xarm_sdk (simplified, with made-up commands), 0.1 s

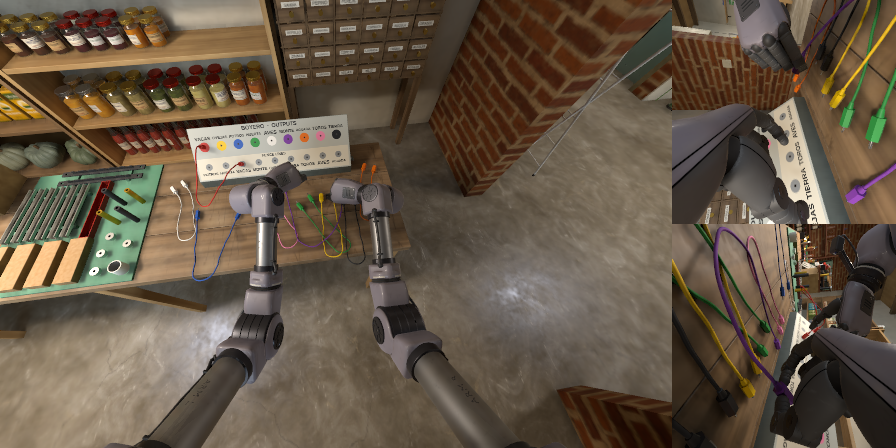R 685 -8 888, 72 16 -67, -10 99 13, 4, tips 15 31 109, 22 55 109, 5 46 62, -12 44 55, -28 40 50. L 706 159 933, 71 21 -67, -37 92 -11, 47, tips 15 -4 123, 24 -88 124, 5 -44 74, -11 -40 66, -27 -38 59. Base. Head 0 63. Camera 223 0 1538, 45 0 -89, 0 -100 0
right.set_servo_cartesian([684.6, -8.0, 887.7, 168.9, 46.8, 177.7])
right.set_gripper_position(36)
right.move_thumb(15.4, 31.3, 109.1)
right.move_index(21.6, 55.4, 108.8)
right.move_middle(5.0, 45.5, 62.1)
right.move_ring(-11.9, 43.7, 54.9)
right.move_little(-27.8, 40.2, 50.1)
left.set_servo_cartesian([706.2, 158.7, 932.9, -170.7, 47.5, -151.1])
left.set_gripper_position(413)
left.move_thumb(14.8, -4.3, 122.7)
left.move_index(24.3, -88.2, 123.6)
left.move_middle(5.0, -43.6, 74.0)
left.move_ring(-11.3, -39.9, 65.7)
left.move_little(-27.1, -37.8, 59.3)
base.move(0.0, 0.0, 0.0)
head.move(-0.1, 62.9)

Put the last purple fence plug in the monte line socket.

right.set_servo_cartesian([684.7, -8.1, 887.8, 168.9, 46.8, 177.7])
right.set_gripper_position(0)
right.move_thumb(18.3, 42.1, 104.1)
right.move_index(20.6, 46.6, 103.6)
right.move_middle(5.0, 45.0, 62.4)
right.move_ring(-11.8, 43.8, 54.8)
right.move_little(-27.8, 40.3, 50.0)
left.set_servo_cartesian([714.6, 160.7, 905.7, -171.7, 47.4, -152.2])
left.set_gripper_position(415)
left.move_thumb(14.8, -4.1, 123.0)
left.move_index(24.1, -88.8, 124.0)
left.move_middle(5.0, -43.5, 74.7)
left.move_ring(-11.6, -39.8, 65.0)
left.move_little(-26.7, -38.0, 59.3)
